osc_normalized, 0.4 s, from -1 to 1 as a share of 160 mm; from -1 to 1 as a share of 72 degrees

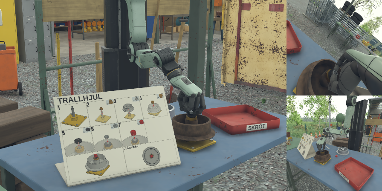R 594 100 125, 3 2 -100, 85 52 4, 5, tips 23 39 128, 24 71 130, 8 54 76, -13 52 67. Base. Camera 2029 -529 614, -93 27 -25, 28 96 0

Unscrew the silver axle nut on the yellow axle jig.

[0.004, 0.010, 0.001, 0.000, 0.002, 0.410, 1.00, 0.000, 0.000, 0.000, 0.000, 0.000, 0.000, 0.000, 0.000, 0.000, 0.000, 0.000, 0.000, 0.000, 0.000, 0.000]
